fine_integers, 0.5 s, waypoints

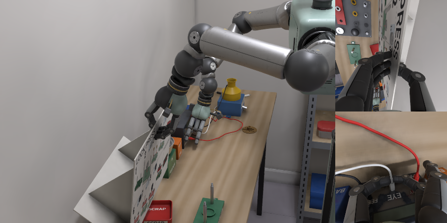R 486 -221 31, 23 14 -96, 16 97 17, 0, tips 0 -9 127, 23 78 145, 0 8 131, -23 78 145. L 545 421 401, 41 -5 -91, 90 -11 42, 0, tips 0 9 144, 23 -7 146, 0 -7 146, -23 -7 146. Base. Camera 335 1607 1056, 13 -89 -44, -99 -13 -4
48632,-22068,3057,2641,29012,2305,0,0,-881,12662,2303,7788,14503,0,788,13150,-2303,7750,14537,54474,42053,40098,20884,18516,3996,0,0,930,14424,2303,-660,14595,0,-664,14591,-2303,-669,14595,0,0,0

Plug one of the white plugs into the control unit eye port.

49094,-22073,3136,2875,28802,2326,32,0,604,11741,2303,7717,14530,0,-1938,10875,-2303,7725,14539,55088,41941,39940,20889,18518,3997,0,0,-1537,12855,2303,543,14032,0,519,14028,-2303,531,14031,54,-5,8
